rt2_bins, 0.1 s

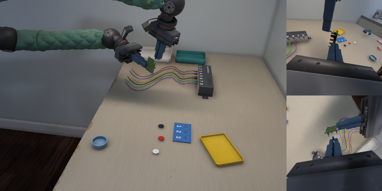R 874 -618 186, 3 24 -97, 1 97 24, 3. L 840 -577 147, -1 -97 -25, -100 1 0, 0. Camera 162 -1219 569, 62 59 -52, 69 -72 1

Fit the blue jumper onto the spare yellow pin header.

0 127 128 128 129 129 128 255 128 128 128 128 128 128 255
